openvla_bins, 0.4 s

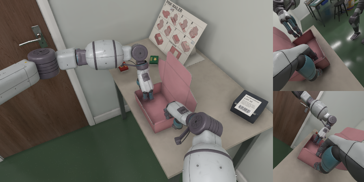R 161 134 931, -3 45 89, -40 -82 40, 27, tips 21 34 153, 30 81 154, 6 82 152. L 45 27 1136, 3 57 82, -42 -74 53, 3, tips 22 -44 151, 31 -66 150, 6 -69 151. Base. Camera 864, -7 -69 -72

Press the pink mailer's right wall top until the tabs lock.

128 128 128 128 128 128 59 128 128 128 128 128 128 128 128 129 128 129 129 97 140 120 1 128 128 128 128 128 128 128 128 128 128 128 128
